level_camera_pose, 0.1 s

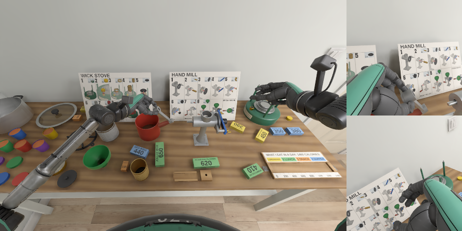R 299 289 388, -59 57 57, 70 1 71, 36, tips 15 21 124, 24 72 126, 6 72 125, -10 40 66, -21 39 60. L -80 402 428, 69 71 18, 1 23 -97, 10, tips 17 -29 124, 15 -63 125, 6 -45 63, -10 -43 56, -22 -42 51. Base. Head 0 46. Camera 649, 0 72 70, 100 0 0
R575572347441557557570501571036t500500500i500500500m500500500r500500500l500500500 L480601357569571518501523403010t500500500i500500500m500500500r500500500l500500500 B500500500 E500500

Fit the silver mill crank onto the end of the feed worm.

Rm500501500l499500500 L490610356564576510501512401000t500480493i504521492
